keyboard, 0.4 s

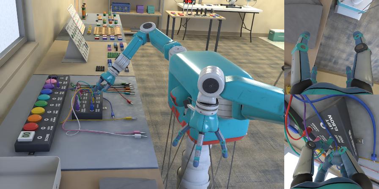R -204 647 1438, -59 74 -31, 47 1 -88, 20, tips 0 -18 117, -12 0 96, 0 15 123, 18 0 76. L 199 481 705, 0 100 0, 31 0 95, 126, tips 0 73 123, 73 0 123, 0 -73 123, -73 0 123. Base. Camera 1506, 3 41 91, 100 -6 0

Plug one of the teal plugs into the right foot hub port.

R> a12 f2 s4 k1 q15 thumb 0 -1 1
